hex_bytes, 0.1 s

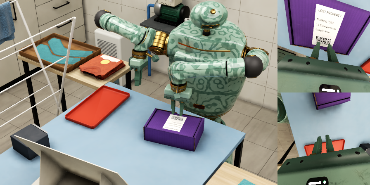R -29 1005 1655, -8 98 -19, -36 -21 -91, 14. L 142 1086 1534, -1 100 0, -93 -1 37, 25. Base. Camera 1186, -1 54 84, 100 2 0

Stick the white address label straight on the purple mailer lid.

8007FD7FC800800800DED80C7D47907ED7FD7F1C68800800800
